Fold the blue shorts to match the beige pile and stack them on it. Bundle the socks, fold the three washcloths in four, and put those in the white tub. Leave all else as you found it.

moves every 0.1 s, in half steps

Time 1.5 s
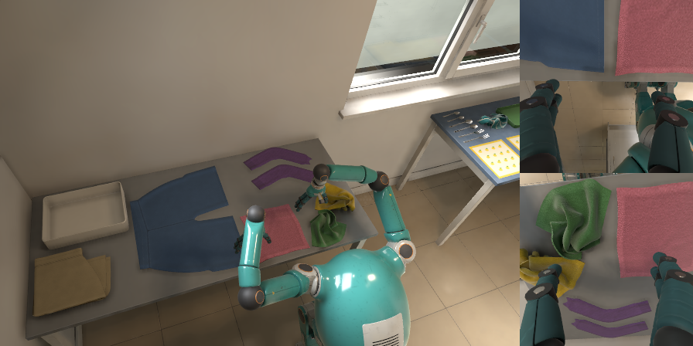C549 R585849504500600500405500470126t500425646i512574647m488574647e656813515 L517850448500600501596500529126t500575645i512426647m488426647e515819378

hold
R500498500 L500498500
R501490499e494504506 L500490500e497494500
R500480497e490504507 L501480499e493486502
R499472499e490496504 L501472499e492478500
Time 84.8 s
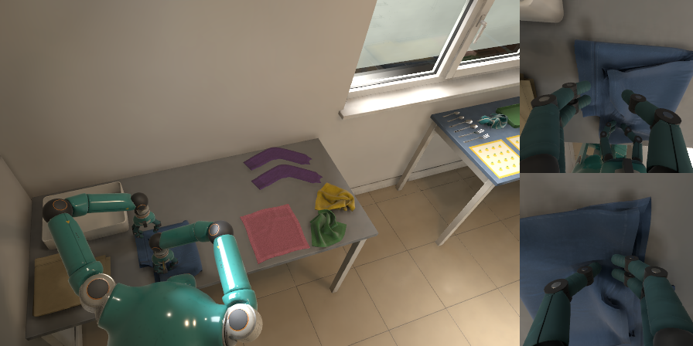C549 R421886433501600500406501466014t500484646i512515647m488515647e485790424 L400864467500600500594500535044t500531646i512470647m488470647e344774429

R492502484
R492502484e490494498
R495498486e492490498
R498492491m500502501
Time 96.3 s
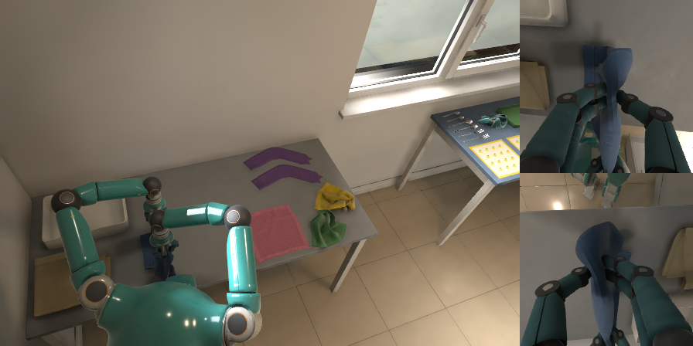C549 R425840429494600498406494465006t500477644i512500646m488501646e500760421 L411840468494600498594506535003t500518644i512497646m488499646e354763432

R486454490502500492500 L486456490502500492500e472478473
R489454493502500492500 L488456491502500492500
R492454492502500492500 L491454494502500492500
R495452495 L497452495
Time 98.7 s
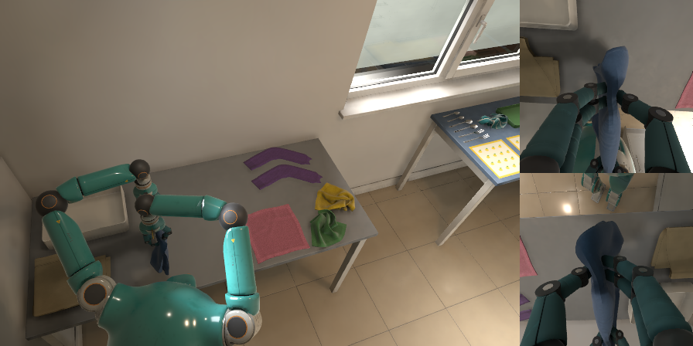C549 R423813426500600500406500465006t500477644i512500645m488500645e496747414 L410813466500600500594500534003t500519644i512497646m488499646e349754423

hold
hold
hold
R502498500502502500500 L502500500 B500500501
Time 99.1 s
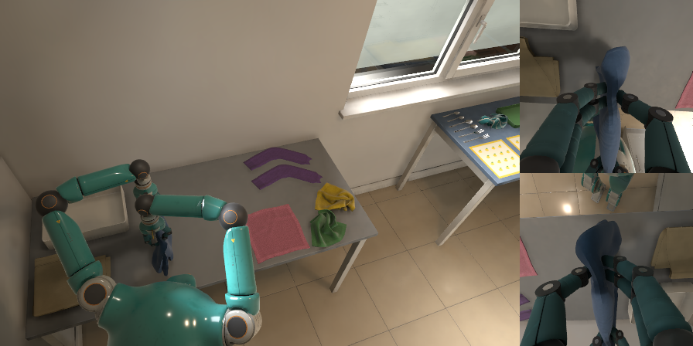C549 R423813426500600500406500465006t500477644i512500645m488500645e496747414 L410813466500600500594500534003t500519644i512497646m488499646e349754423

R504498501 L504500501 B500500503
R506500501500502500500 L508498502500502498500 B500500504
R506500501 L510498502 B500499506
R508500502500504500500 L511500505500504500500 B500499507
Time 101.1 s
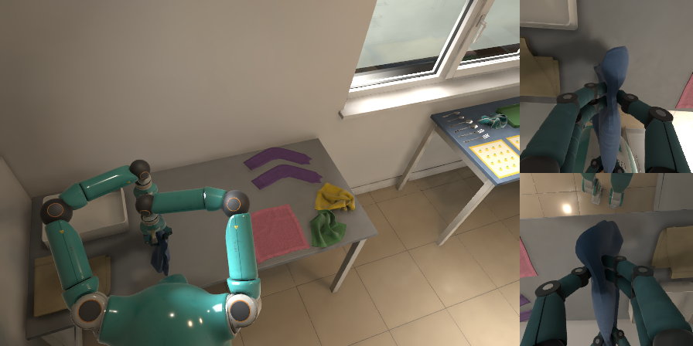C549 R423813426500600500406500466006t500477644i512500645m488500645e498745425 L410813466500600500594500534003t500519644i512498646m488499646e355754415

R525500508501510498500 L538498514501510498500 B500500524
R526502511501510498500 L537502515501510498500 B500500524
R525498509500510500500 L538500514500510500500 B500499525
R527498508500510500500 L541498514500510500500 B500499525
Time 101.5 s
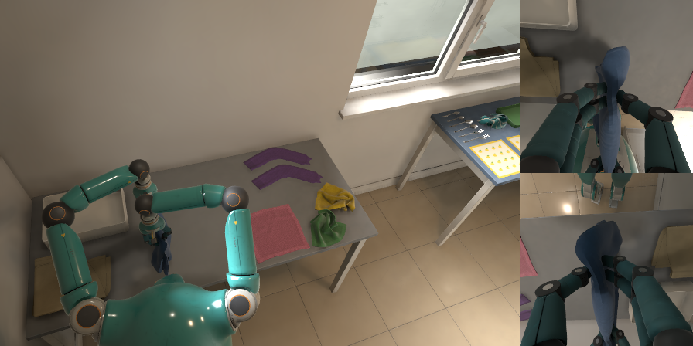C549 R423813426500600500406500466006t500477644i512500645m488500645e497744428 L410813466500600500594500534003t500519644i512498646m488499646e358754412

R527500509500510500500 L540500514500510500500 B499500525
R524500510500510500500 L538500514502508501500 B499500524
R523500508500508500500 L537498512502508501500 B500500524
R524498507500508500500 L537498513501510498500 B500499523
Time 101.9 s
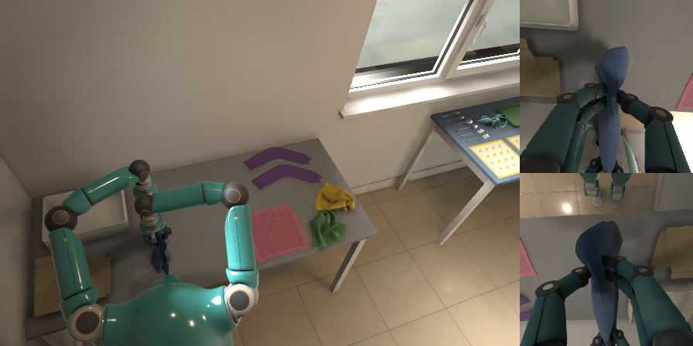C549 R423813426500600500406500465006t500477644i512500645m488500645e497744432 L410813466500600500594500535003t500519644i512498646m488499646e361755409

R525498510500510500500e522492496 L537500513501510498500 B500499523
R524500507500510500500 L535500513500508500500 B500499522
R522498507500508500500 L534498511500508500500 B500500522
R522502507500508500500 L531502512500508500500 B499500521
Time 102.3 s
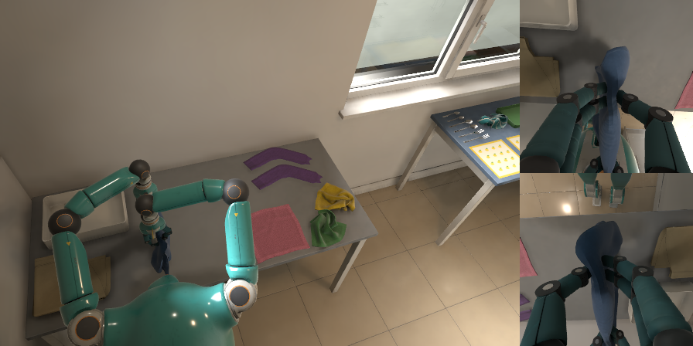C549 R423813426500600500406500465006t500477644i512500645m488500645e497743435 L410813466500600500594500535003t500519644i512498646m488499646e364756407

R519500508501508498500 L531500512500508500500 B499500520
R518498507501508498500 L531496510500508500500 B500500519
R519498506500506500500 L529498509500508500500 B500500518
R518500507500506500500 L525500511501506498500 B500499516
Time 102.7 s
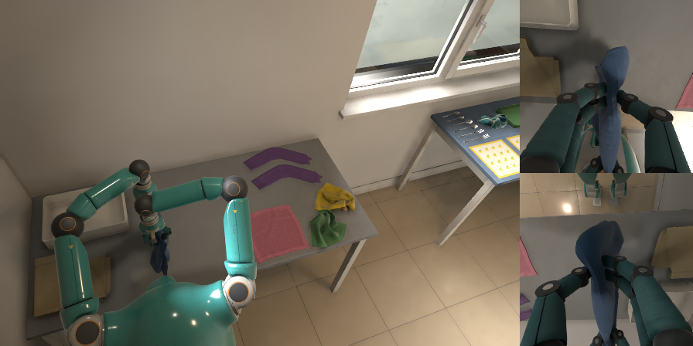C549 R423813426500600500406500465006t500477644i512500645m488500645e496743438 L410813466500600500594500535003t500519644i512498646m488499646e367757404

R516500506500506500500 L523500510501506499500 B500499515
R516498504500506500500 L523498507500506500500 B500500514
R513498504500506500500 L520498508500504500500 B500500513
R510500504 L517500505500504500500 B500500511
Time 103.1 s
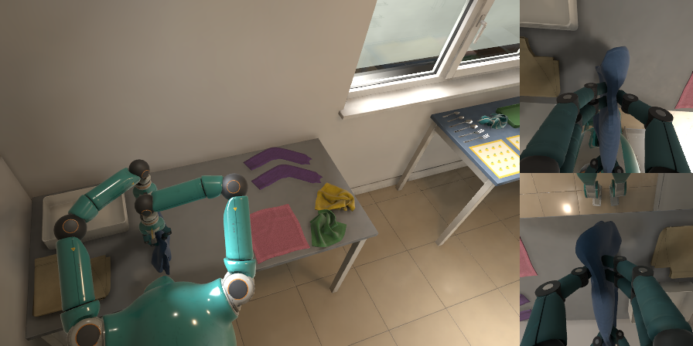C549 R423813426500600500406500465006t500477644i512500645m488500645e496743441 L410813466500600500594500535003t500519644i512498646m488499646e369758403

R510500504500504500500 L514500505500504500500 B500500510
R508498503 L513498504 B499500508
R507498501500502500500 L511498503500502500500 B499500507
R506498500500502500500 L508498503 B500500505
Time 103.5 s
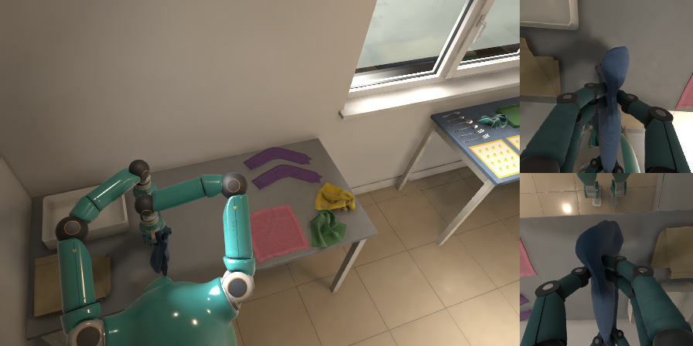C549 R423813426500600500406500465006t500477644i512500645m488500645e495743442 L409813466500600500594500535003t500519644i512498646m488499646e371759402

R503500500 L506498503500502500500 B500500504
L503500503
R501500501
hold
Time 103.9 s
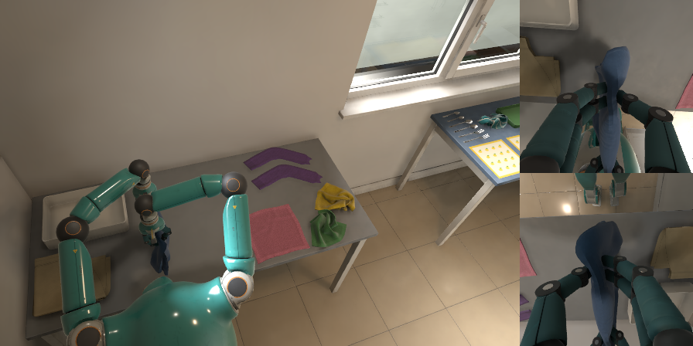C549 R423813426500600500406500465006t500477644i512500646m488500645e495743442 L409813466500600500594500535003t500519644i512498646m488499646e371759402

hold
hold
hold
hold
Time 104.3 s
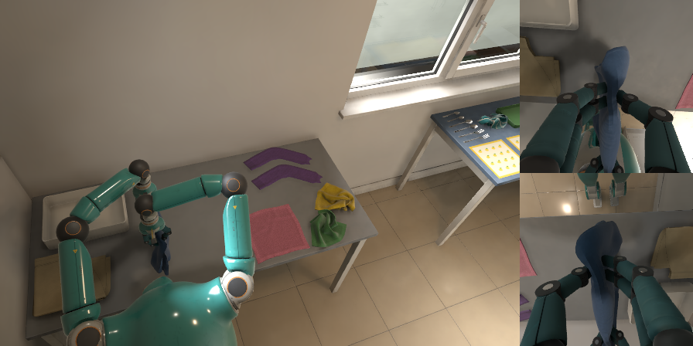C549 R423813426500600500406500465006t500477644i512500646m488500645e495743442 L409813466500600500594500535003t500519644i512498646m488499646e371759402

hold
hold
hold
hold
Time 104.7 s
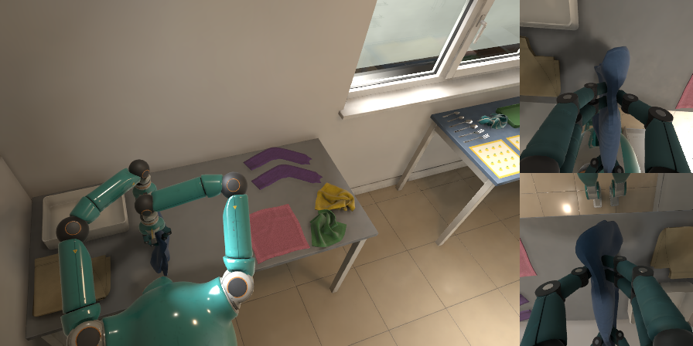C549 R423813426500600500406500465006t500477644i512500646m488500645e495743442 L409813466500600500594500535003t500519644i512498646m488499646e371759402

hold
hold
hold
hold
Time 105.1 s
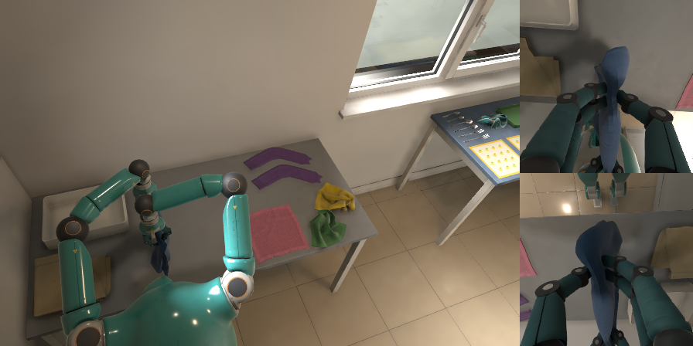C549 R423813426500600500406500465006t500477644i512500646m488500645e495743442 L409813466500600500594500535003t500519644i512498646m488499646e371759402

hold
hold
hold
hold
hold
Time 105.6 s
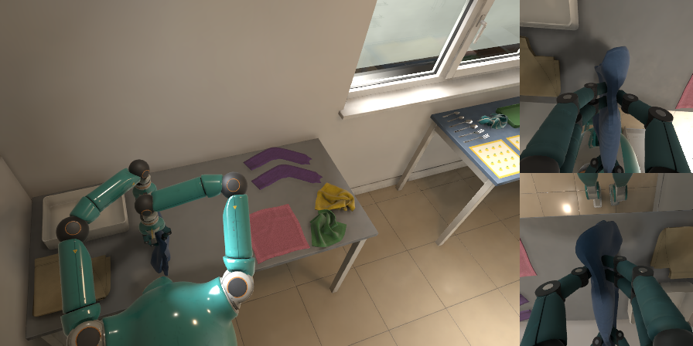C549 R423813426500600500406500465006t500477644i512500646m488500645e495743442 L409813466500600500594500535003t500519644i512498646m488499646e371759402

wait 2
B500500505
B501499515
B503498527
B504497539
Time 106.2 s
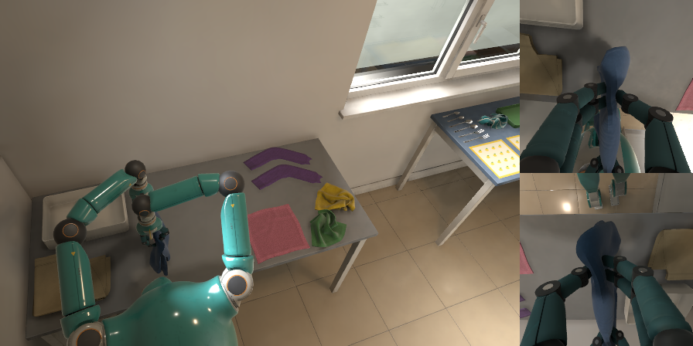C549 R420813425500600500408500461006t500477644i512500646m488500645e491743445 L405813464500600500592500539003t500519644i512498646m488499646e369759399

B505497550
B505497560
B506496567
B507495572
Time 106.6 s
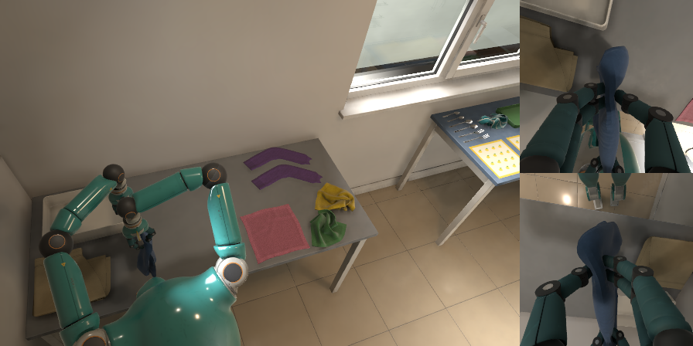C549 R407813422500600500416500446006t500477644i512500646m488500645e475743453 L386813457500600500584500554003t500519644i512498646m488499646e362759387

B507495576
B507496577
B507496576
B507496574
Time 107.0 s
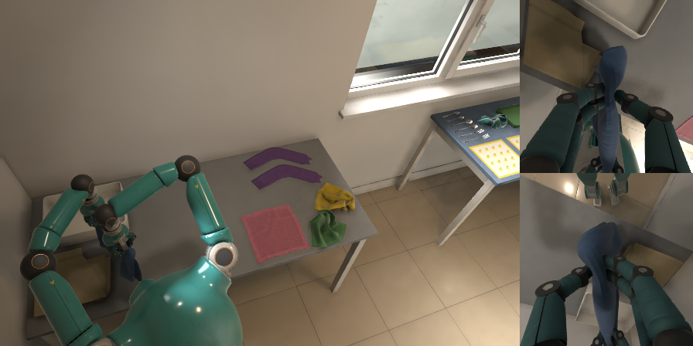C549 R392813414500600500430500428005t500477644i512500645m488500645e451743459 L363813443500600500570500572003t500518644i512498646m488499646e356759369

B507496569
B506496562
B505496553
B504497543
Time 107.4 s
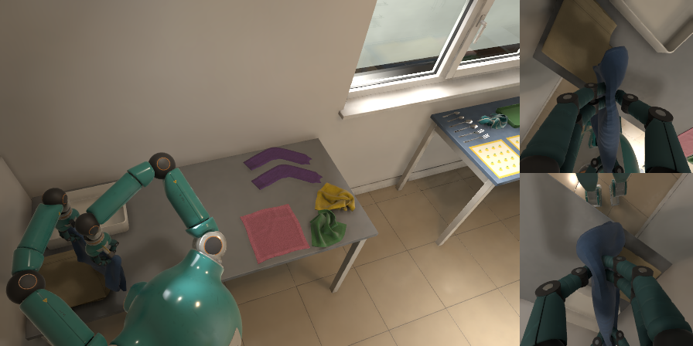C549 R381813404500600500445500416005t500477644i512499645m488500645e430743460 L347813428500600500555500584003t500518644i512498646m488499646e355759354

Rt500526489 B503498531
B501499519
hold
Rm500480488
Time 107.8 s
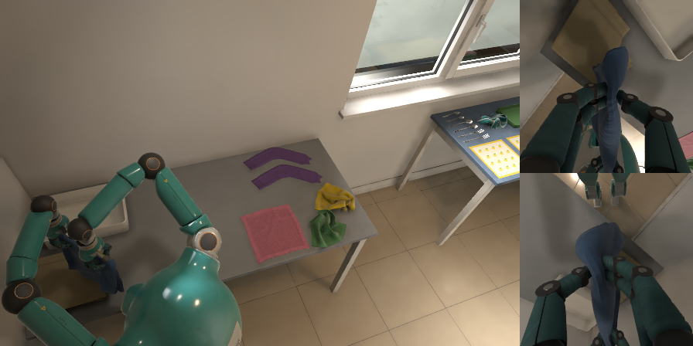C549 R378813401500600500451500413005t500477644i512499645m488500645e423743460 L343813422500600500549500587003t500518644i512498646m488499646e355759349

hold
hold
hold
hold
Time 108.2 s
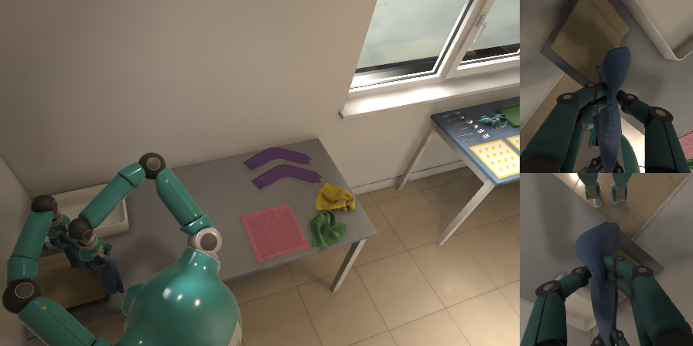C549 R379813401500600500451500413005t500477644i512499645m488500645e424743460 L343813422500600500549500587003t500518644i512498646m488499646e355759349

hold
hold
L500500500 E498499
R500500500 E484489
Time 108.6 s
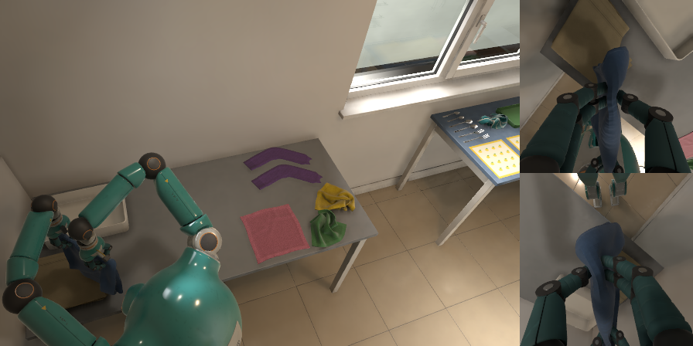C549 R379813401500600500451500413005t500477644i512499645m488500645e424743460 L343813422500600500549500587003t500518644i512498646m488499646e355759349

E458470
E433452
E424445
E440456
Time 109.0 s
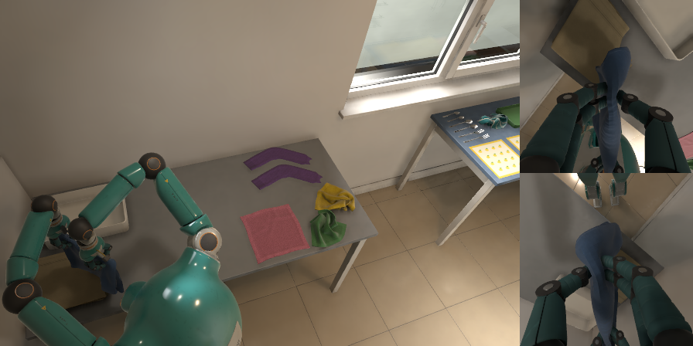C549 R379813401500600500451500413005t500477644i512499645m488500645e424743460 L343813422500600500549500587003t500518644i512498646m488499646e355759349

hold
hold
hold
hold
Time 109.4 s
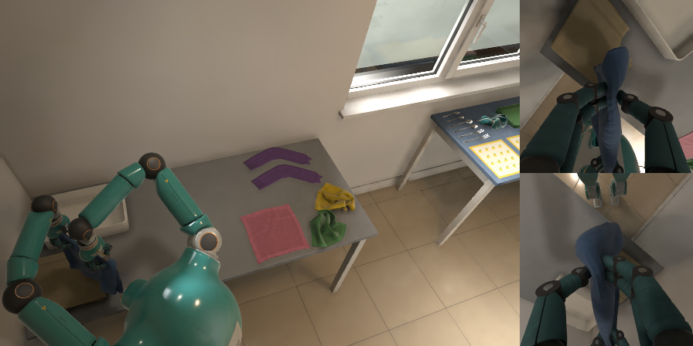C549 R379813401500600500451500413005t500477644i512499645m488500645e424743460 L343813422500600500549500587003t500518644i512498646m488499646e355759349

hold
hold
hold
hold
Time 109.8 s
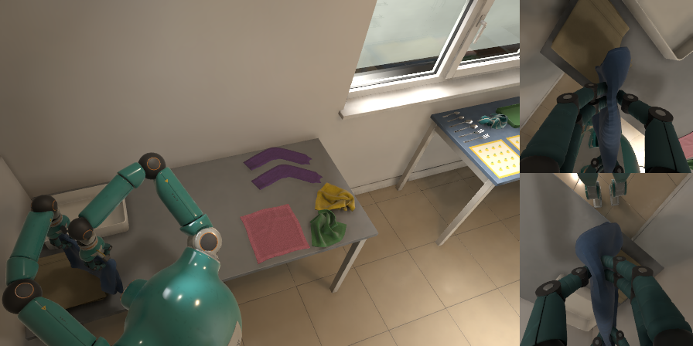C549 R379813401500600500451500413005t500477644i512499645m488500645e424743460 L343813422500600500549500587003t500518644i512498646m488499646e355759349

hold
hold
hold
hold
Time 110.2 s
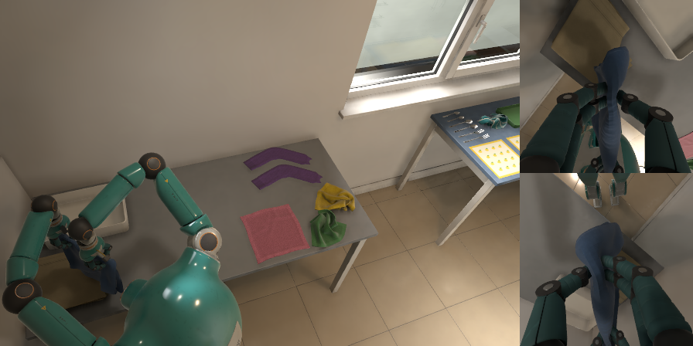C549 R379813401500600500451500413005t500477644i512499645m488500645e424743460 L343813422500600500549500587003t500518644i512498646m488499646e355759349

hold
hold
hold
hold
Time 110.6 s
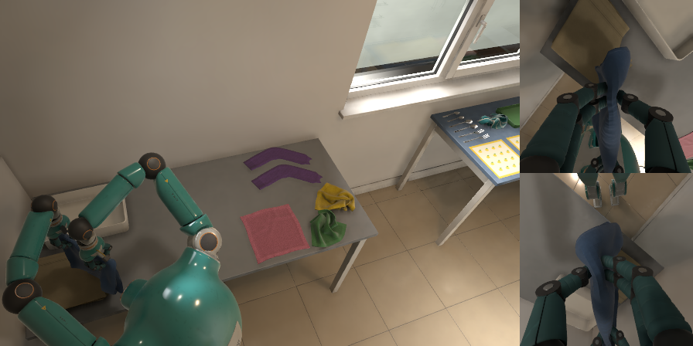C549 R379813401500600500451500413005t500477644i512499645m488500645e424743460 L343813422500600500549500587003t500518644i512498646m488499646e355759349

hold
hold
hold
hold
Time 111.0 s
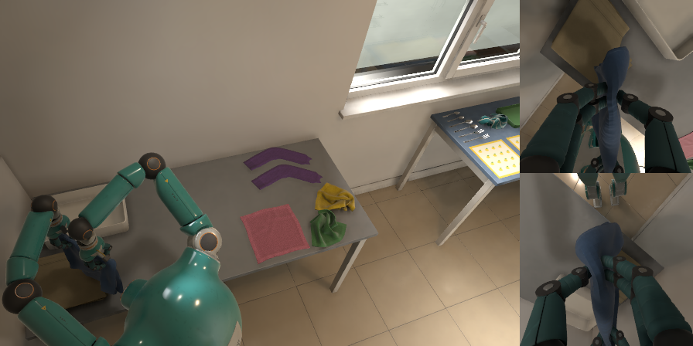C549 R379813401500600500451500413005t500477644i512499645m488500645e424743460 L343813422500600500549500587003t500518644i512498646m488499646e355759349

hold
R496496506502496499500 L494496501502496499500
R492496512503494501500 L488494503503494501500
R488496518504490500500 L480496504504490500500
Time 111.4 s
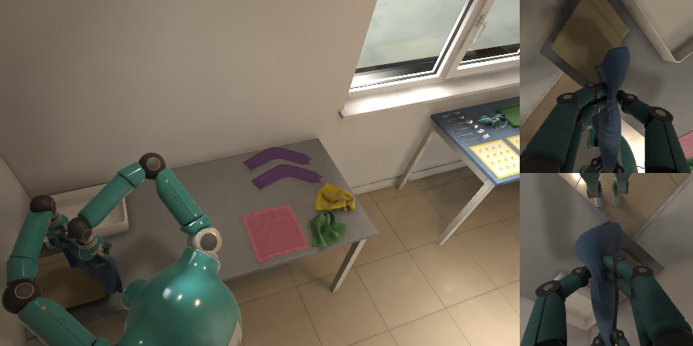C549 R378813402500600501453501412005t500477644i512499645m488500645e424743460 L342813423500600501547499588003t500518644i512498646m488499646e355759349

R484498524505488498500 L475498507504488498500
R480500529505486498500 L468500507505486498500
R479500531505486498500 L468500507506484499500
R479498531508484499500i500479488 L468498507506484499500
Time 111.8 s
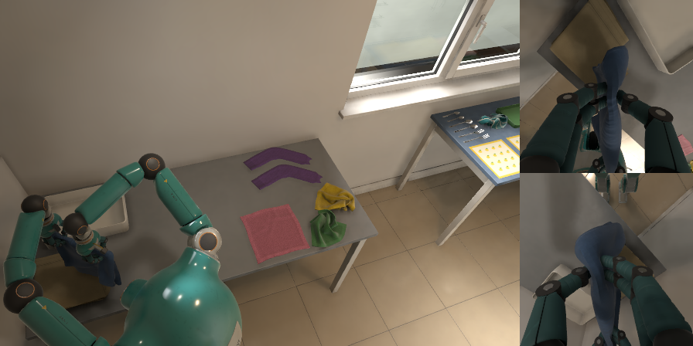C549 R374813408501600504461505408005t500477644i512499645m488499645e423745461 L336813424501600505538495592003t500518644i512498646m488499646e354761350

R479498531508484499500 L468498507506484499500
R479500531505484498500t500527488 L469498509508484499500
R477500532505484498500i500479487e495504498 L469500509508484499500
R476498530508484499500 L471500508505484498500
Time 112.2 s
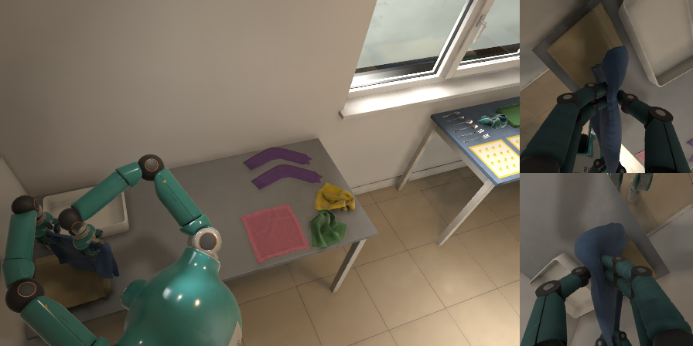C549 R369813415502600509473509404004t500477644i512499645m488499645e421747461 L329813426502599510527490596003t500518644i512498646m488499646e354763351

R478498529508484499500m500480488 L471500508506484499500
R479500531508484499500 L473498508508484499500
R479500531508484499500 L473498508509484500500
R478500529508484499500 L475500507509484500500
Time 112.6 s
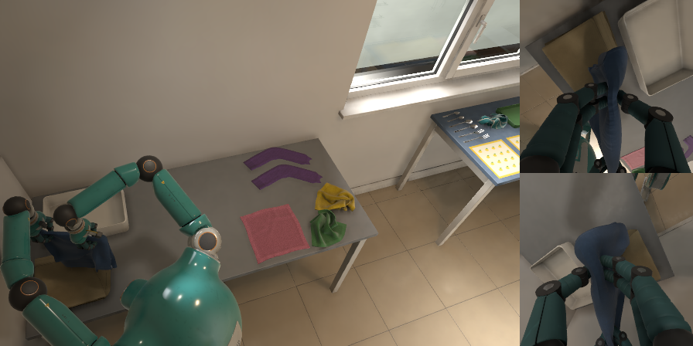C549 R364813422502599515485515402004t500477644i512498645m488499645e420748461 L323813428502599515515485598003t500518644i512498646m488499646e355765353

R478500529509484500500 L474500505509484500500
R478500529509484500500 L474500505509484500500
R478500529509486500500 L474500505509484500500
R478502529509486500500 L475502507509484500500
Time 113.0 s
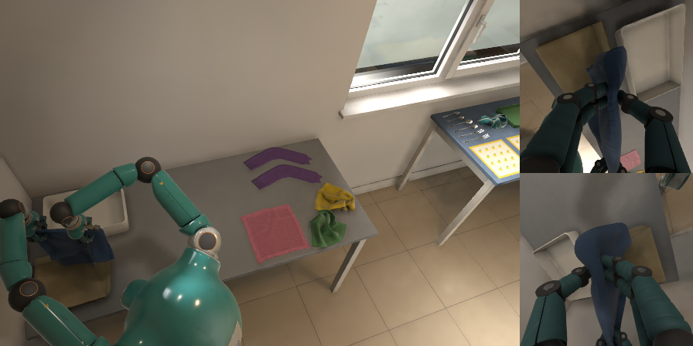C549 R358813428500598521496521402004t500477644i512498645m488499645e418750461 L317813430500598522504478598003t500518644i512498646m488500646e354766352

R478502529509484500500e496500495 L476502506509484500500
R478502529509484500500 L476502506509484500500
R478502529510484502500 L476502504509484500500
R480504529509484500500 L479504507509484500500
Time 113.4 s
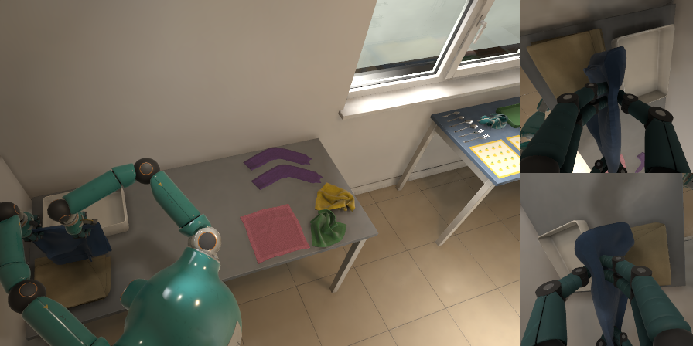C549 R353813435497596527508528404004t500477644i512498645m488499645e417751461 L312813431497596528492472596002t500518644i512498646m488500646e353768352

R480502529509486500500 L479504507509484500500
R481502530509486500500 L480502509510486502500
R483504531512484501500 L482504510510486502500
R483508531512486501500 L484506509510486502500
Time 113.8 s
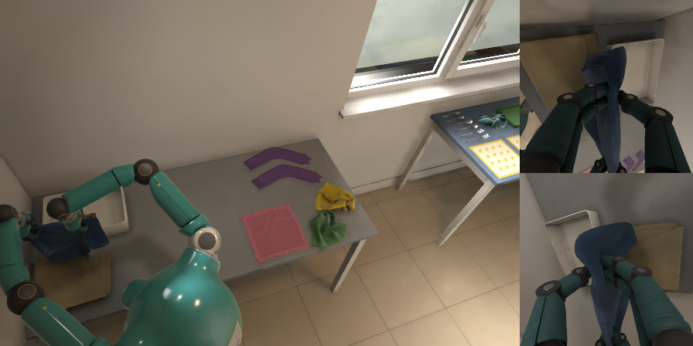C549 R349814441494594532517533407004t500477644i512498645m488499645e417752461 L309814433494594533484466593002t500518644i512498646m488500646e352769351

R483510531511488504500 L483510512510486502500
R483514531511488504500 L483512512511486504500
R487516530512490503500 L486516513511488504500
R488516527511490504500e501502502 L488516512511490504500
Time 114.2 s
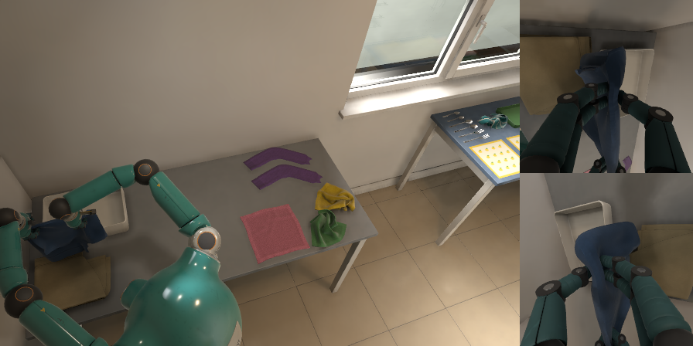C549 R345817448488591540526542413004t500477644i512498645m488499645e416754462 L305817437488591540474459587002t500518644i512498646m488500646e351770349

R489516525510492502500e503500503 L490516511510492502500
R492512521508494503500 L492512508508492503500
R496510515505494502500 L493512505505494502500
R500502509 L495504502
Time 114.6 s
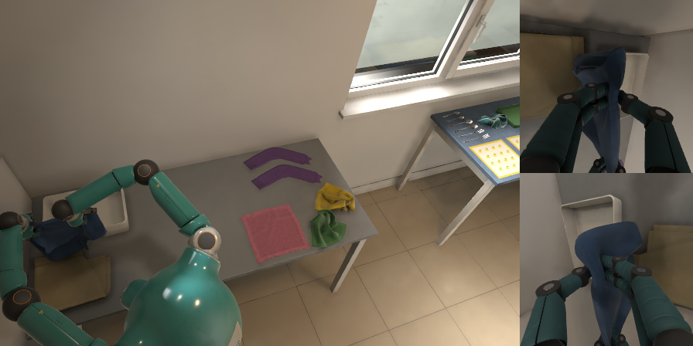C549 R342820452484588544530547417004t500477644i512498645m488499645e416755463 L304820439484588544471453583002t500518644i512498645m488500646e349772348

R502500504
hold
hold
hold
